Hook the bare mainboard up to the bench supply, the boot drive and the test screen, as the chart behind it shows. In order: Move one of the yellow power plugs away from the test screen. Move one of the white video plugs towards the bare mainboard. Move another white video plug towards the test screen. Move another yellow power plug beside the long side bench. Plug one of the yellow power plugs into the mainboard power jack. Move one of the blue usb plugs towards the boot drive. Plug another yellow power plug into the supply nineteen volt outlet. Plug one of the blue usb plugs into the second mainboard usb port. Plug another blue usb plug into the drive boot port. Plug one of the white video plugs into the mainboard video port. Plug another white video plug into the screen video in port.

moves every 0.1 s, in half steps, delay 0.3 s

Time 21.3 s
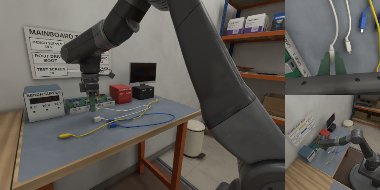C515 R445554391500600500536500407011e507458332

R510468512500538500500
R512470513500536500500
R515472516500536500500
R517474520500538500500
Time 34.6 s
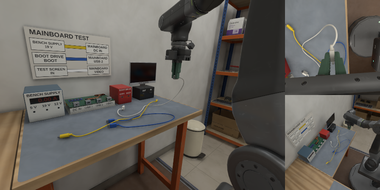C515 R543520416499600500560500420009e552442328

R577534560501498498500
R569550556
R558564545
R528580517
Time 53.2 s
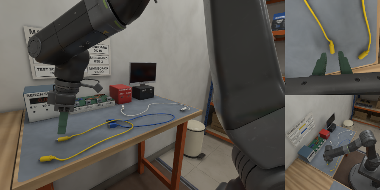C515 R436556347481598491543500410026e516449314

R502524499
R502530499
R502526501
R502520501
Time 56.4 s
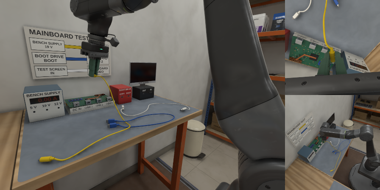C515 R446520398481598508460499408011e522449326

R466588456500534500500
R459580460500532500500
R453564475500528500500
R452544494500522500500
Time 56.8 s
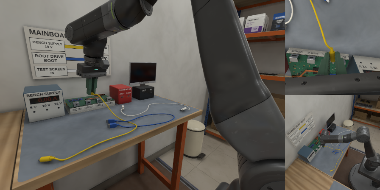C515 R441540394484598513437500423011e516452328

R459524508501514502500
R474508516501506502500
R487500512
R497496505
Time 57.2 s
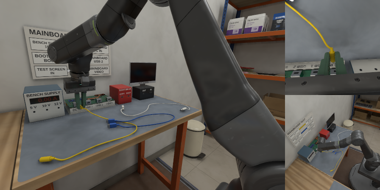C515 R430554391487598516422500437011e504459329

hold
hold
hold
R497500511500502500500
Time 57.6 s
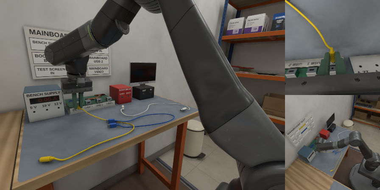C515 R428554393487598516422500437011e502460330

R491502524500504500500
R489502524
R490498516
R493498511
R491498513500500500500
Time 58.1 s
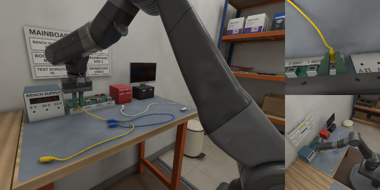C515 R426554396487598516421500439011e500463332

R490498516
R489498518
R490498516
hold
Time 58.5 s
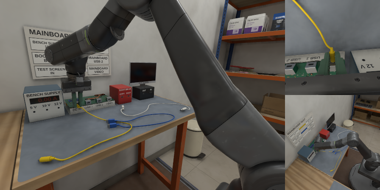C515 R425554398488598515421500439011e498464333

hold
R499498504
R504498499
hold
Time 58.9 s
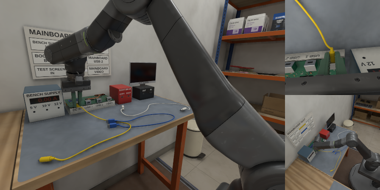C515 R424554399489598515421500439011e497466335

R504498499
hold
hold
R504498499500500500510
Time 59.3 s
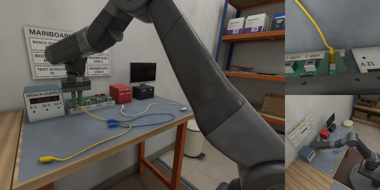C515 R424554399487598516421500439011e498465334

R504498499500500500508
hold
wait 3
R502492499
R502478499
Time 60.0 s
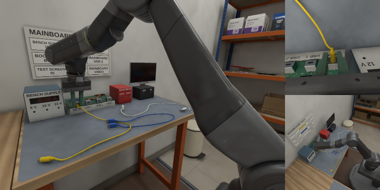C515 R424554399487598516421500439019e498464334

R505466496500494500500
R514464490498484499500
R524466484497476497500
R535472479497470497500
R541478475497464497500
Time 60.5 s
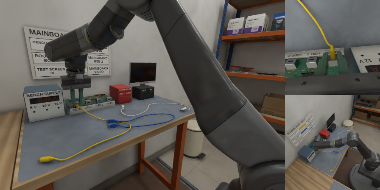C515 R425549398487598515423500436019e500462333

R547486475496464495500
R547490477496464495500
R547492477496464495500
R549496477496464495500
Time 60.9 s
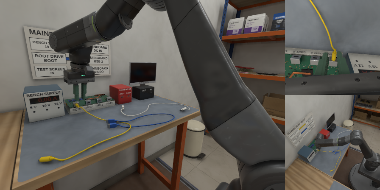C515 R431544394487599511438500421019e506458331

R550498479498464494500
R550500480498464494500
R550502480498464494500
R550504480498464494500
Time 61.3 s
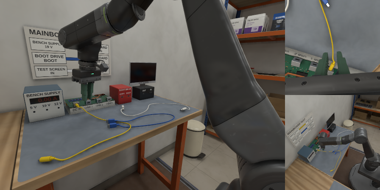C515 R441543389488599505462500407019e513453328

R549506481500464494500
R549510483500464494500
R549514483500464494500
R545520484500466494500
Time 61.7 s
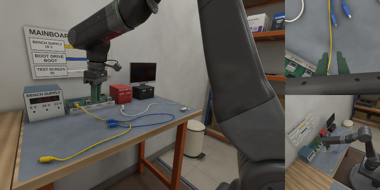C515 R452544385492600501489500401019e519450325

R540524486500468494500
R531524491501472496500
R521524494503478497500
R513522496501484498500
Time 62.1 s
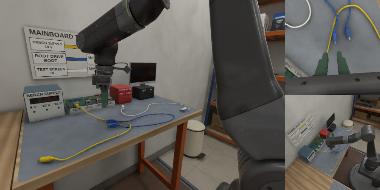C515 R463548381497600499520500402019e524447323

R506520498499490498500
R502514499
R502506499
R504500499502500499500
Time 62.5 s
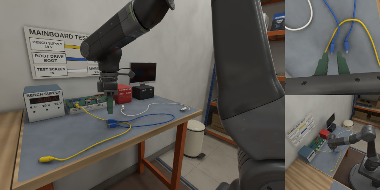C515 R467553380499600500535500406019e523448324

hold
hold
hold
R499500498500506500500
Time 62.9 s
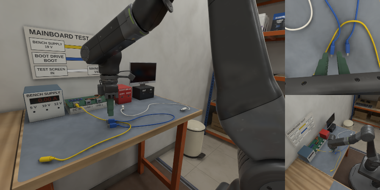C515 R467555380500600500536500407019e523448324

R498500499500514500500
R498500501500518500500
R500502500500520500500
R500506500500520500500
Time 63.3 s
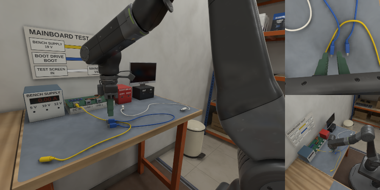C515 R467555380500600500531500405019e522448324

R499510498500518500500
R499520498
R502530499
R502528499
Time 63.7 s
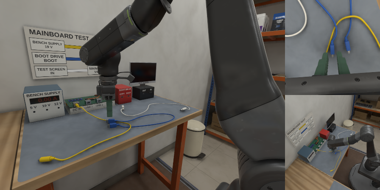C515 R466556380500600500518500402019e522448324

R502520499501502502500
R502510499
hold
hold
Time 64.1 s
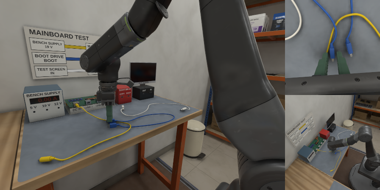C515 R466563380500600500515500401019e519450326

hold
R501498498500500500481
hold
hold
hold
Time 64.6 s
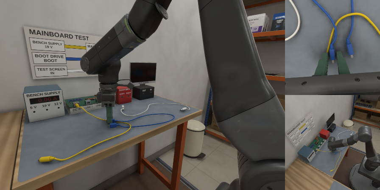C515 R466563380500600500515500401019e519450326

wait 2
R502486501
R505464503500504500500
R512438511500514500500
R521418527500524500500
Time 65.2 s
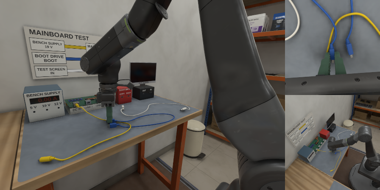C515 R466563380500600500515500401009e519450326

R530416543500532500500
R539424559500536500500
R547440571500536500500
R554458582500536500500
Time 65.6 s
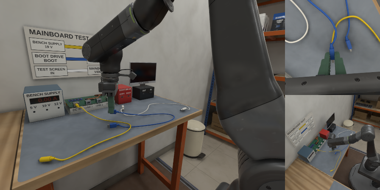C515 R468551383500600500505500400009e524447324

R558480587500536500500
R556500589499536498500
R553524586499536498500
R549546579502536499500
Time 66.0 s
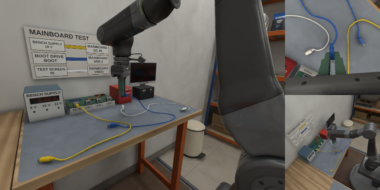C515 R478537398499600500477500403009e529447328

R541562565502536499500
R530572549502534499500
R519572534502528499500
R512564517502522499500
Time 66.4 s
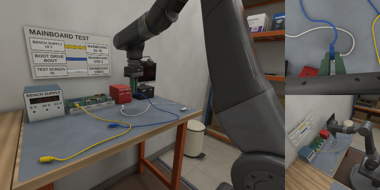C515 R490542417500600499451499413009e529451340

R504550505501514502500
R502534499501506502500
R502518499
R501506498
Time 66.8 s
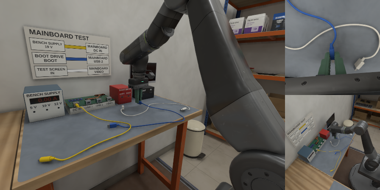C515 R495558426500600500433500426009e526457349

hold
hold
hold
hold
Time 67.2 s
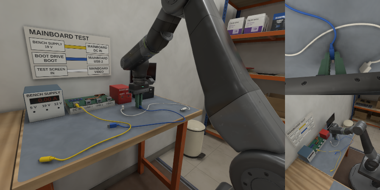C515 R495563426500600500431500427009e525458351

hold
R498500499
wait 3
R501500498500500500517
hold
hold
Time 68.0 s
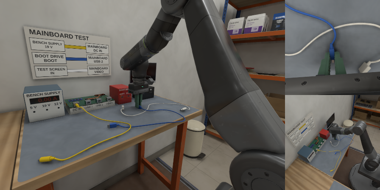C515 R495563426500600500431500427009e525458351

hold
hold
hold
R499488498
